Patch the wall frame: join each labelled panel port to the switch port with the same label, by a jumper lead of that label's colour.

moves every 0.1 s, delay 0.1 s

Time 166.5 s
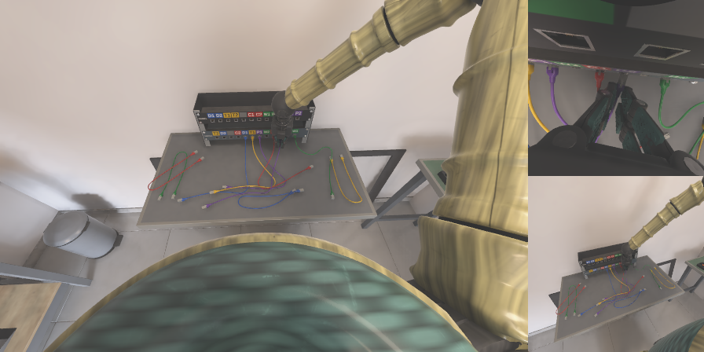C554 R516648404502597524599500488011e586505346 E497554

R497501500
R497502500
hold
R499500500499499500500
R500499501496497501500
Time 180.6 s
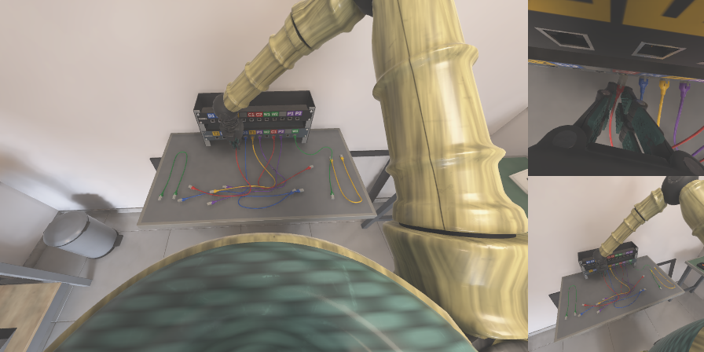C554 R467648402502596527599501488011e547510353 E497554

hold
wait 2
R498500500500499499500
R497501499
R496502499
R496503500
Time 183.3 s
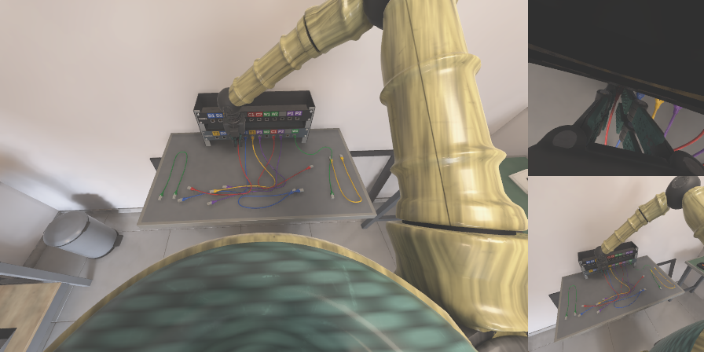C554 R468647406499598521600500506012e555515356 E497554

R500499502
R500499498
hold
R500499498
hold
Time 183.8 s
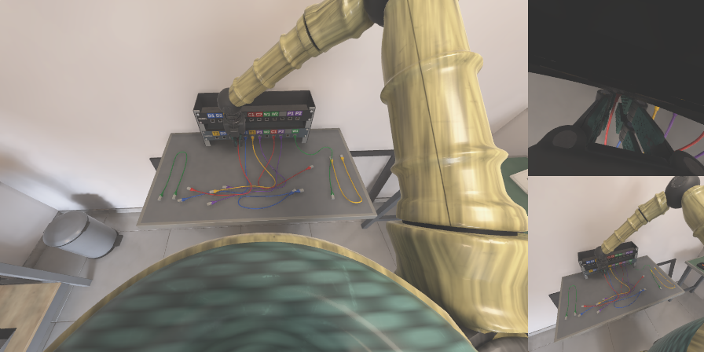C554 R468647405498597522600500506011e554513355 E497554

hold
hold
R500499499500500500510
R500499499500500500506
hold
hold
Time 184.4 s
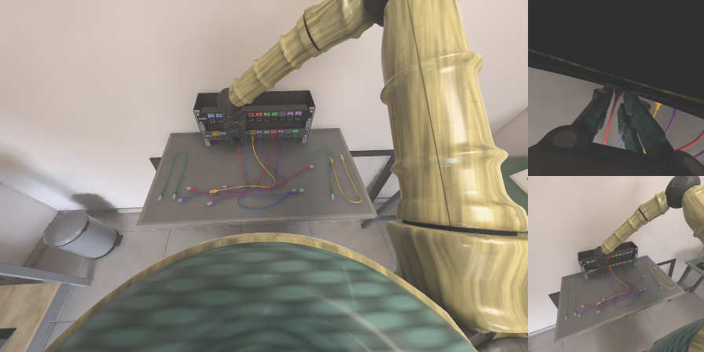C554 R468647405498597522600500506018e554513355 E497554

R500500499499500500500
R500500492494500500500
R501500485489500499500e515514507
R501500489491500499500
R501501496
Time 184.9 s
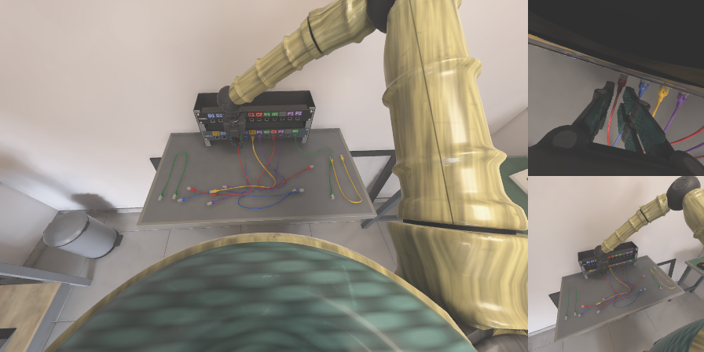C554 R468647401499599512600500506017e558518357 E497554

hold
hold
R500500499500500501482
R500500500
R500500500500500500500
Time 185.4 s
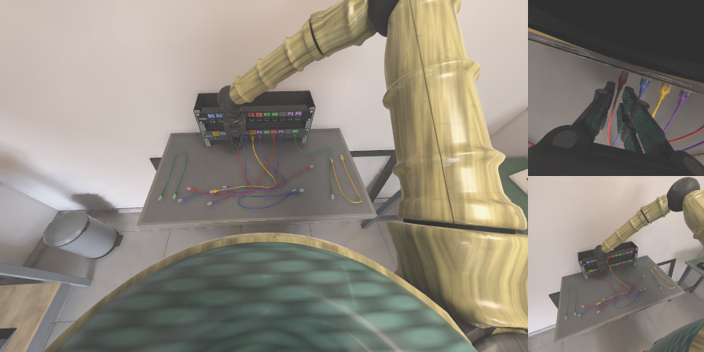C554 R468648401498599511600501506008e559518357 E497554

hold
R499500502
R499500505
R499500509
R499500513
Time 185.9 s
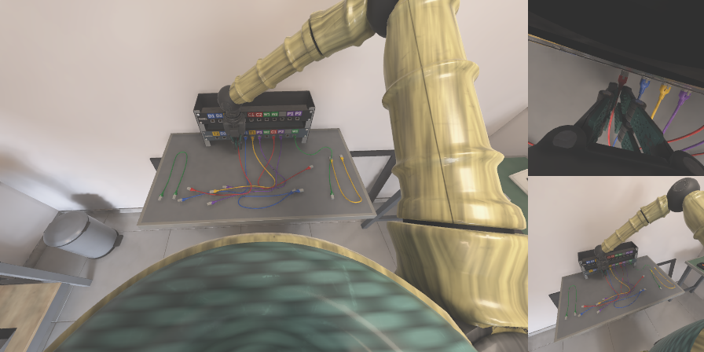C554 R468648401499599510600500506008e558518358 E497554

R499500514
hold
R500500507
R500500501
R500500498
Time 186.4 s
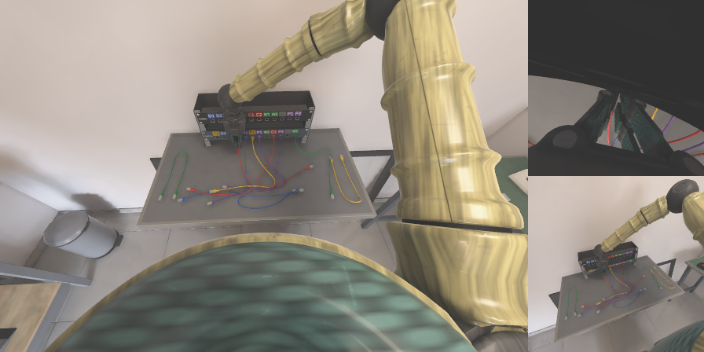C554 R468648402499600510600500506008e558519358 E497554

hold
hold
R500499499500500500511
hold
hold
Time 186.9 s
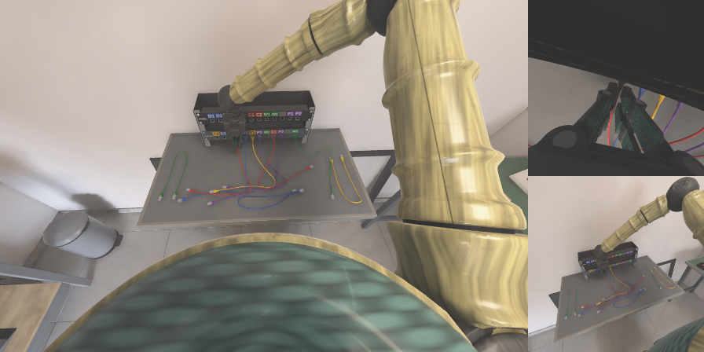C554 R468648401499599511600501506019e558518357 E497554

hold
R500498499
R500489495e505495497
R501480488500501500507e508487493
R506480472499505500500e509479489
R512487457496512500500e509475486
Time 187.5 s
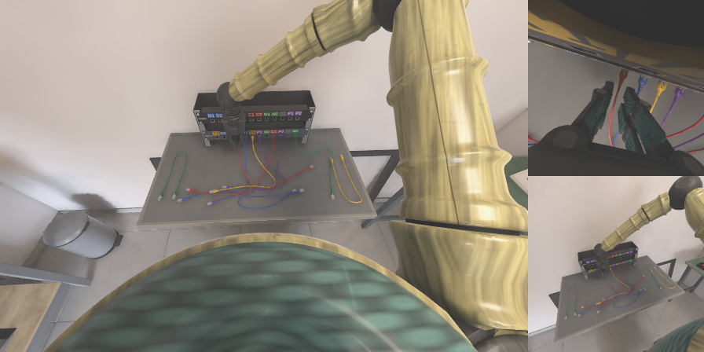C554 R469642398499599511600501505024e561512354 E497554

R522497452493524501500e512478487
R530504453491534502500e518483488
R534508455489539503500e524486489
R534508455489540505500e528488488
R533507455490540506500e530486486
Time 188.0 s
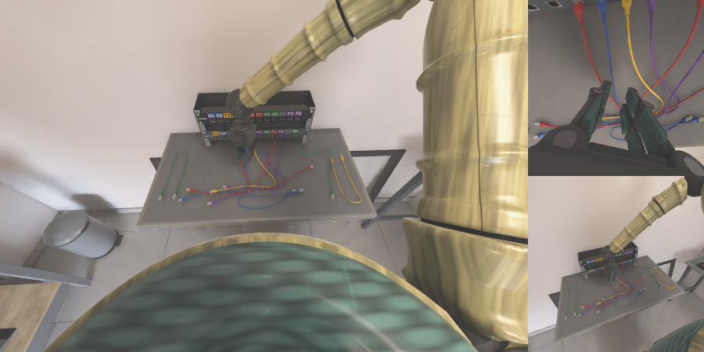C554 R483642373498600498588501453026e571501347 E497554

R533508454491540507500e530485483
R533508455493539508500e526481480
R532509457494538509500e516477479
R526513465495533508500
R518518474496527506500
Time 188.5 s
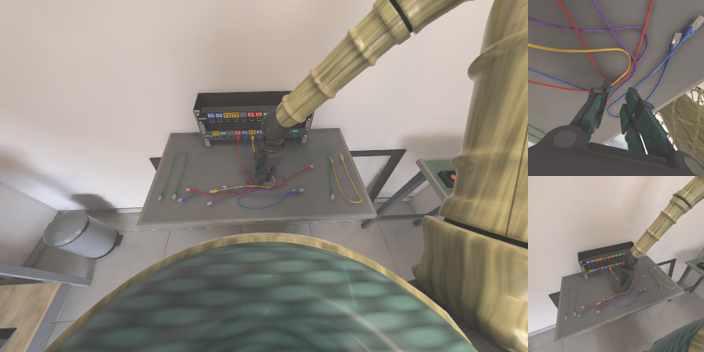C554 R501647350479597493535501406026e579490337 E497554

R510520485498519504500
R505519493499512503500
R503516497500507502500
R502512499500504501500
R500507499
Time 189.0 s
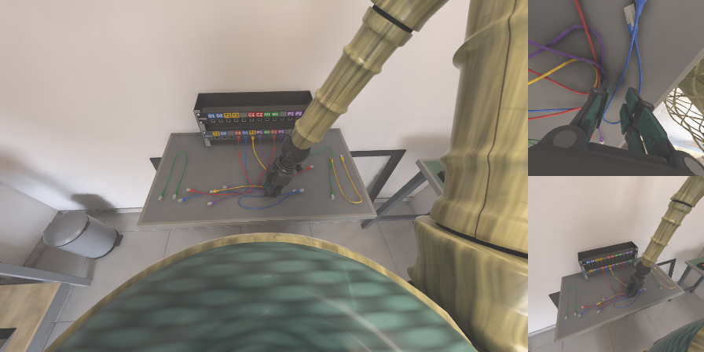C554 R505656344471596498508500400026e563488338 E497554

R499504500500501500500
R499503500
R500502500
R500501500
hold
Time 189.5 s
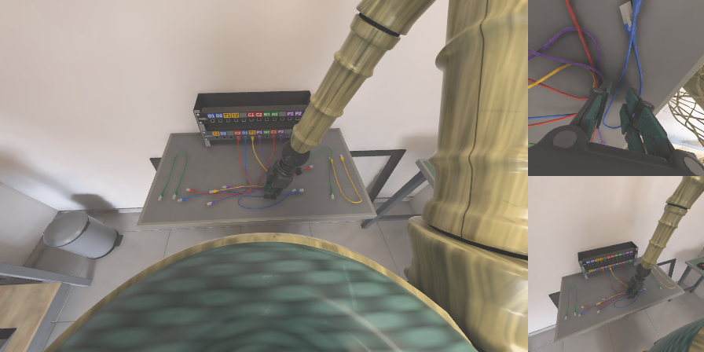C554 R505658344471596498507500400026e561489338 E497554

hold
R500500500500500500493
R500501500
R499502500500501500500
R499503499
R500505499
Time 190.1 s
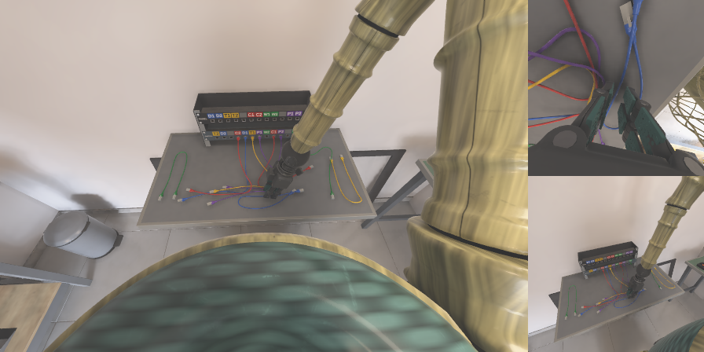C554 R505659345470595498506500400019e560489339 E497554

R500505500
R500505500
R500504500
R500503500
R500503500
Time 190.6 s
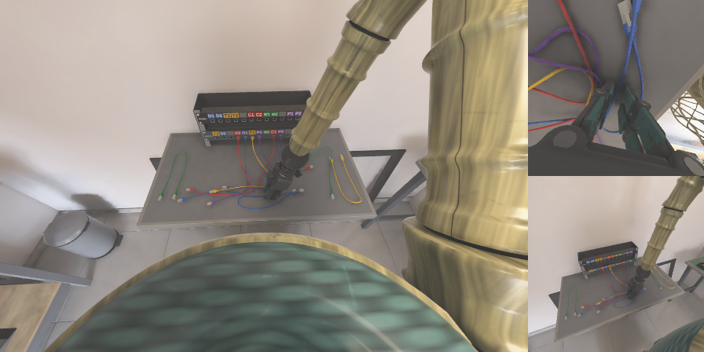C554 R505661344470596498506500400019e556490340 E497554

R500503500
R500502500
R500500500
hold
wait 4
R507500501500498497500
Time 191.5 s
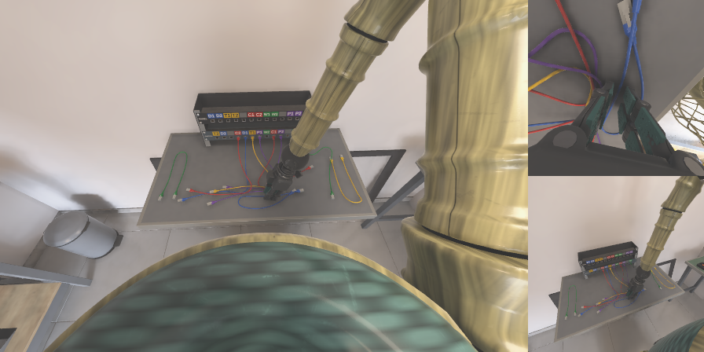C554 R505662344470596498506500400019e556491340 E497554

R514500501500496494500
R517500501501495492500
R517501501501495491500
R517502502501495490500
R517502503501495490500
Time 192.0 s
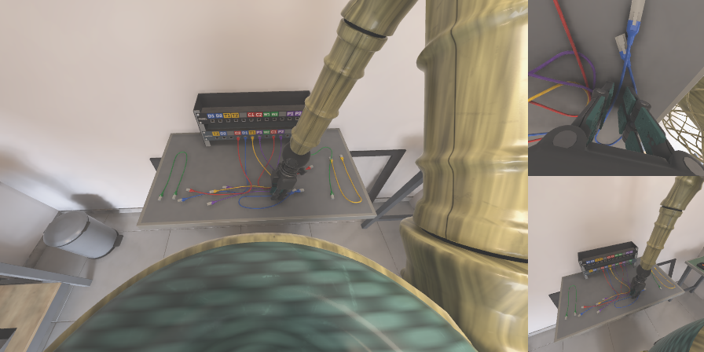C554 R513662345483598498513500401019e553489339 E497554

R517502503501495491500
R516501502502496492500
R514501502502497493500
R510501502501498495500
R507501502500498497500
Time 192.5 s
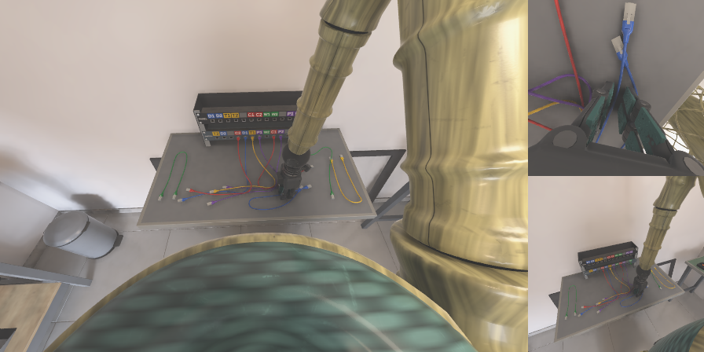C554 R522663347498600500521500402019e539486335 E497554

R506501501500499498500
R504500500
R501499499501499499500
R500500500
hold
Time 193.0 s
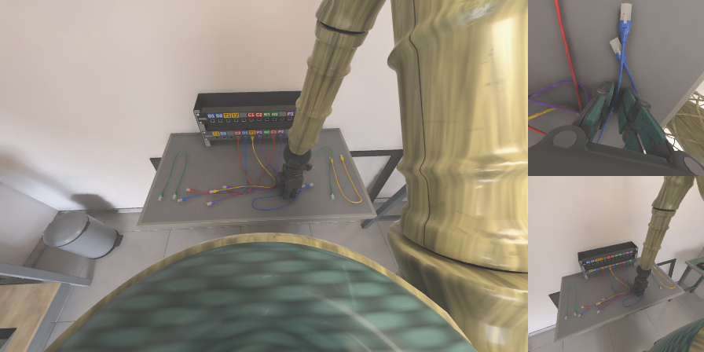C554 R524663347500600500523500403019e536486335 E497554

hold
hold
hold
hold
R500500500500500500481
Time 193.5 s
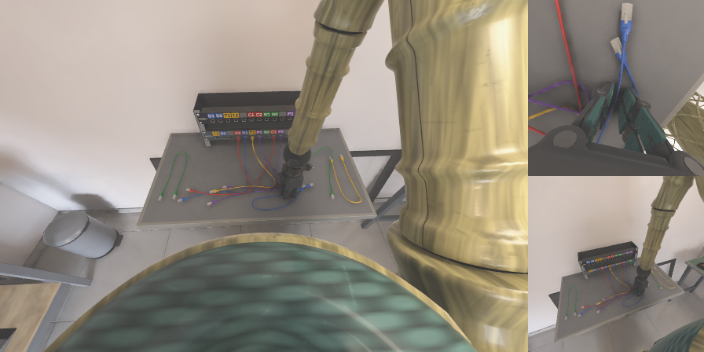C554 R524663347500600500523500403019e536486335 E497554

hold
hold
hold
R499497500
R499490501500499500500
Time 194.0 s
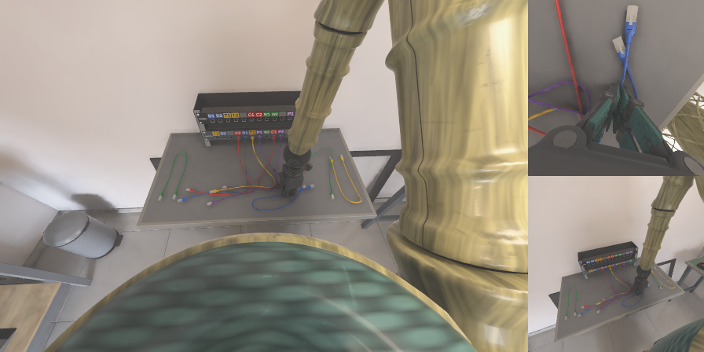C554 R524663347500600500523500403003e536486335 E497554

R500485502500496500500
R500487504500494500500
R500493505500493500500
R499497505499493500500
R499498504500495500500
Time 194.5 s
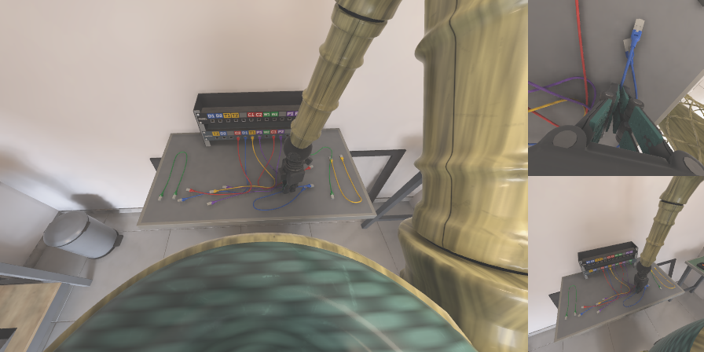C554 R524658349500600500532500405003e545483333 E497554

R500499502500497500500
R500499500500498500500
R500499500500498500500
R500499501
hold
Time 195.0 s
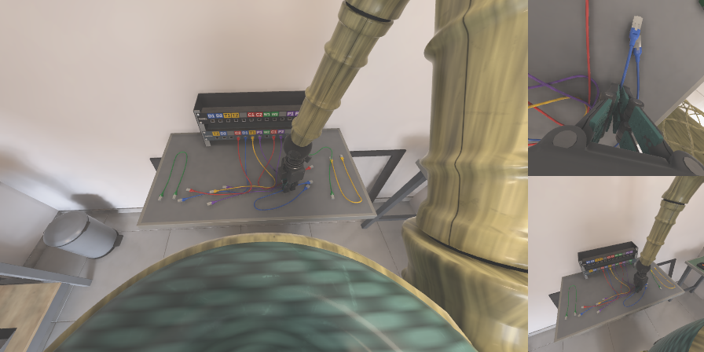C554 R524657350500600500537500407003e550483333 E497554

hold
hold
hold
R500500502500495500500
R500501504500490500500
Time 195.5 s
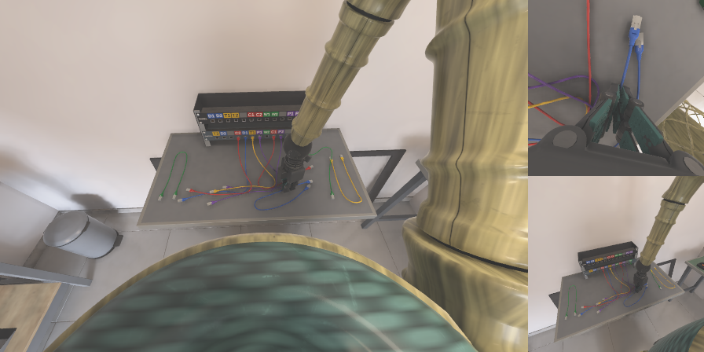C554 R524657351500600500539500408003e551483334 E497554

R500502505500488500500
R499503505500488500500
R499507504500491500500
R499512503500496500523
R499509502
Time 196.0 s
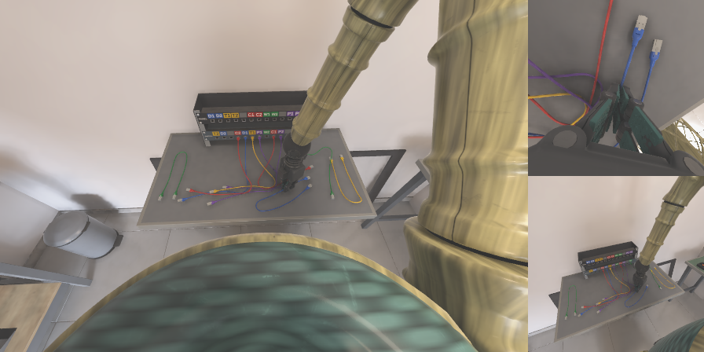C554 R523661353500600499554500416006e553487337 E497554

R500503500
hold
R501498500
R505491504
R512483508
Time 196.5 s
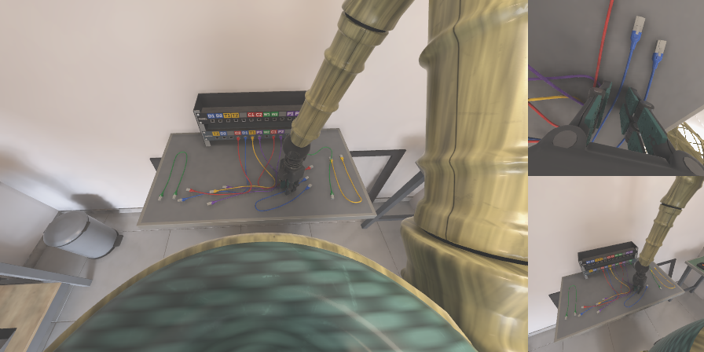C554 R524661353500600500554500416026e552487338 E497554

R523486513501500499500e538494493
R530493518501500498500e532500497
R526498518501500498500e524502499
R519500514501501498500e517503499
R513500509e510502500
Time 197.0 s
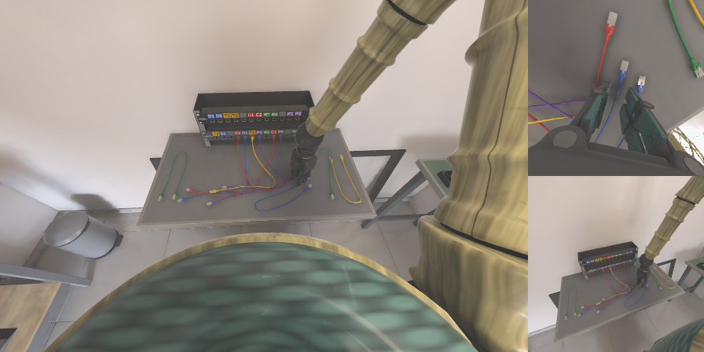C554 R536656361502600501554500416026e569486335 E497554

R510499506e505501500
R506500504e502500500
R504501503e501501500
R502500502e501500500
R502499501e501500500
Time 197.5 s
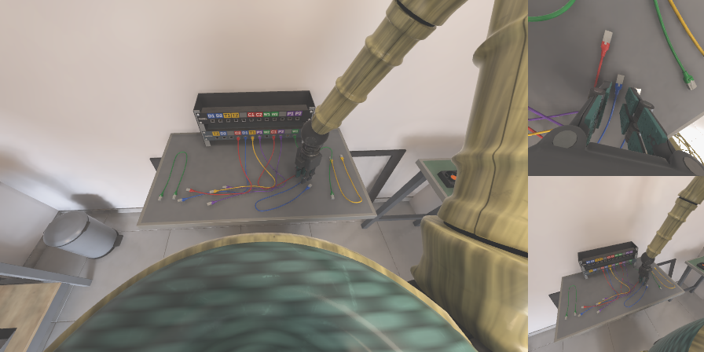C554 R540656364503600501554500416026e574487335 E497554

Re500500500
Re499500500
Re499500500
Re500500500
Re500500500
Re500500500
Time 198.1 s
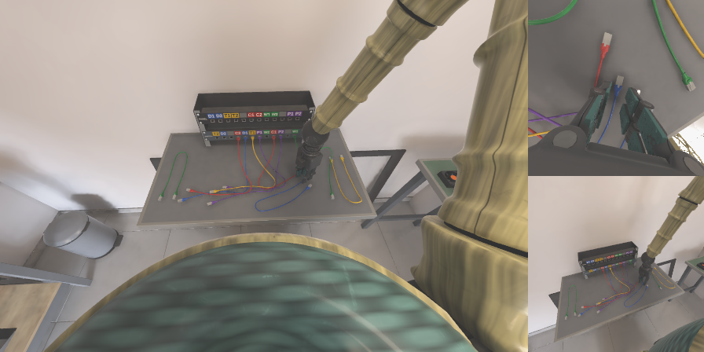C554 R540656364503600501554500416026e574487335 E497554

R499501500500499500493
R497508498500497500500
R495515496501495499500
R496518496501495499500
R497516498
